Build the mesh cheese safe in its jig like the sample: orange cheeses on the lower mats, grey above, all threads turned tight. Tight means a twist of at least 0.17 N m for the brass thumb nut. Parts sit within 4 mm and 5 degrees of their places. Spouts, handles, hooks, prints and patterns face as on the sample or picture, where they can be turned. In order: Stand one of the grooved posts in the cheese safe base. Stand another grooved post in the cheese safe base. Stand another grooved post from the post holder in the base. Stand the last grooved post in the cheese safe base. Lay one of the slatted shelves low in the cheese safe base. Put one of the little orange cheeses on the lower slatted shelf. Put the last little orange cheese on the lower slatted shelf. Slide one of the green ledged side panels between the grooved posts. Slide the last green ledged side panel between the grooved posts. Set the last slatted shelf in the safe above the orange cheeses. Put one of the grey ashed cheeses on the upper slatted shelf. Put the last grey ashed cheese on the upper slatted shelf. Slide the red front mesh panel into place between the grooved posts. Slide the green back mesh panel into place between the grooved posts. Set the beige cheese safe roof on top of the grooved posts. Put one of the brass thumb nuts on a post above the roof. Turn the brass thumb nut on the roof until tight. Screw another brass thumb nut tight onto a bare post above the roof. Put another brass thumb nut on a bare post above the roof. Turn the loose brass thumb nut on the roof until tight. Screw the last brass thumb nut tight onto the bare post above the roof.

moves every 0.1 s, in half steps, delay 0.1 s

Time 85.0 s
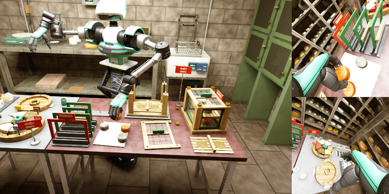C528 R331588576500600501448501414096t515488623i521606624m504606625r487607622l472604602e317577670 L464659493501600501557499582046t515486624i521425625m504425625r487431622l472410609e530581572

L498496502 B507462541
B510450553
B511444558
L492496501498500500500 B511445558
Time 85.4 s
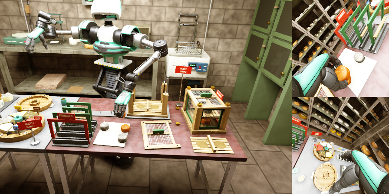C528 R325588568500600500460501408096t515488623i521606624m504606625r487607622l472604602e300577659 L469659504501600501545499589046t515486624i521425625m504425625r487431622l472410609e524581590

L500500498 B510452551
B507465539
B504481521
hold
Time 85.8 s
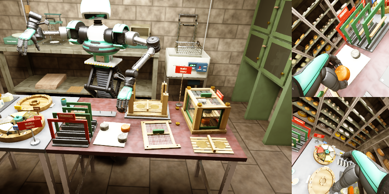C528 R320588560501600501471501404096t515488623i521606624m504606625r487607622l472604602e287577648 L471659513501600500535500594046t515486624i521425625m504425625r487431622l472410609e517581606

hold
hold
hold
hold
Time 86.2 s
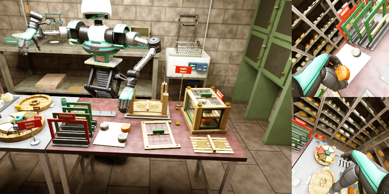C528 R323587560500600501471501404096t515488623i521606624m504606625r487607622l472604602e287577648 L473659513500600500535500594046t515486624i521425625m504425625r487431622l472410609e517581605

hold
hold
hold
hold
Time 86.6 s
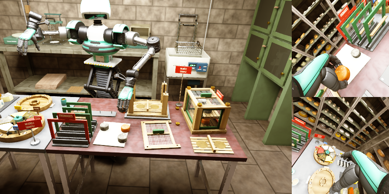C528 R322588560500600501471501404096t515488623i521606624m504606625r487607622l472604602e287577648 L472659513501600500535500594046t515486624i521425625m504425625r487431622l472410609e517581605

L509496504
L518494509500502500500
L537488515
L553484525500504500500
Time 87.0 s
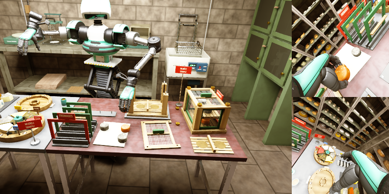C528 R322588560500600501471501404096t515488623i521606624m504606625r487607622l472604602e287577648 L476658514501600500536500593046t515486624i521425625m504425625r487431622l472410609e519581608

L572480537500506500500
L578478548500508500500
L577474561500508500500
L568472571500510500500
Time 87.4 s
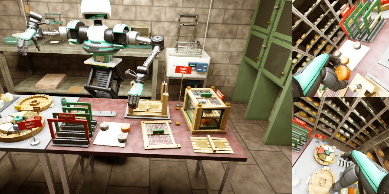C528 R322588560500600501471501404096t515488623i521606624m504606625r487607622l472604602e287577648 L491654524501600500540500592046t515486624i521425625m504425625r487431622l472410609e526580621

L556472581502510500500
L543474590502510500500
L526482593502508502500e520502594
L513496591502508502500e512508587
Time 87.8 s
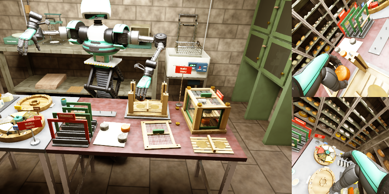C528 R322588560500600501471501404096t515488623i521606624m504606625r487607622l472604602e287577648 L500649541501600500546500589046t515486624i521425625m504425625r487431622l472410609e531580640

L501520579502506500500
L495544568502506500500
L492570554
L492582542
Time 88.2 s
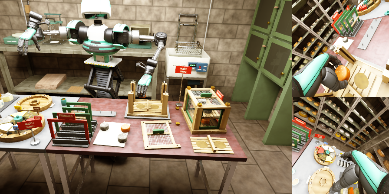C528 R322588560500600501471501404096t515488623i521606624m504606625r487607622l472604602e287577648 L499657555501600500550499587046t515486624i521425625m504425625r487431622l472410609e532580651

L492582532500502500500
L492570524
L495548515500502500500
L498530509
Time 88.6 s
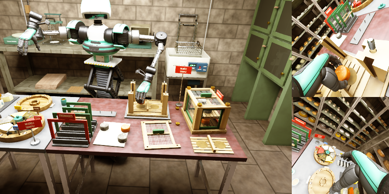C528 R322588560500600501471501404096t515488623i521606624m504606625r487607622l472604602e287577648 L498672561501600500551499586046t515486624i521425625m504425625r487431622l472410609e532580649

L499512504
L498504502
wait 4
L498498500
Le501506506
